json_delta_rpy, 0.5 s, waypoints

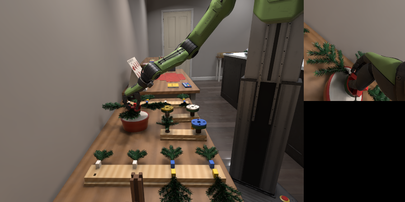R 400 -548 854, -10 -13 -99, 55 -83 5, 24, tips 16 27 124, 24 67 126, 7 66 125, -10 42 61. Base. Camera 985 59 1170, -73 -60 -32, -62 79 -5

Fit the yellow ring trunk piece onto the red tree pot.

{"arm": {"position": {"x": 1.6, "y": 1.2, "z": 20.0}, "rotation": {"roll": 0.0, "pitch": 0.4, "yaw": 0.0}, "thumb": {"thumb_x": 0.0, "thumb_y": 0.3, "thumb_z": 0.0}, "index": {"index_x": -0.8, "index_y": -0.2, "index_z": 0.0}, "middle": {"middle_x": 0.0, "middle_y": 0.3, "middle_z": 0.0}, "ring": {"ring_x": 0.1, "ring_y": -1.3, "ring_z": 5.4}}}
